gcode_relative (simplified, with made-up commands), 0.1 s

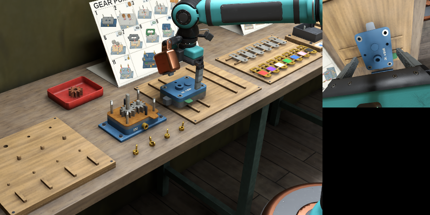R 527 -322 82, 0 0 -100, -50 87 0, 110. Camera 937 951 795, -22 -82 -53, -97 24 3

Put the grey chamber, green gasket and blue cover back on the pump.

G91 G1 X-0.4 Y-0.1 Z-12.2
